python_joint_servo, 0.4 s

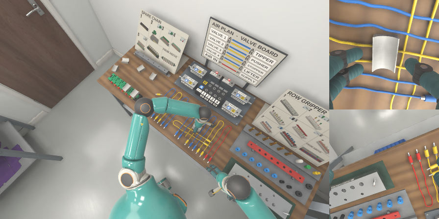R joints 126 39 -55 103 112 -108 8, 372 11 1088, 0 0 -100, 0 100 0, 126, tips 0 -75 146, 12 74 147, -12 74 147. L joints -43 137 60 97 -65 70 -115, 490 308 910, 0 -1 -100, -88 -48 1, 53, tips 0 35 145, 12 -35 146, -12 -34 146. Torso joints 406. Base. Camera 219 157 1905, 14 34 -93, 86 -51 -6
right.servo_j([2.201, 0.683, -0.967, 1.795, 1.957, -1.892, 0.144])
right.gripper.move(0.126)
right.move_thumb(0.000, -0.075, 0.146)
right.move_index(0.012, 0.074, 0.147)
right.move_middle(-0.012, 0.074, 0.147)
left.servo_j([-0.744, 2.398, 1.046, 1.688, -1.138, 1.227, -2.015])
left.gripper.move(0.053)
left.move_thumb(0.000, 0.035, 0.145)
left.move_index(0.012, -0.035, 0.146)
left.move_middle(-0.012, -0.034, 0.146)
torso.move(0.406)
base.move(0.000, 0.000, 0.000)

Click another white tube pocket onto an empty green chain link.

left.servo_j([-0.781, 2.422, 1.020, 1.694, -1.158, 1.172, -2.011])
left.move_middle(-0.012, -0.035, 0.146)
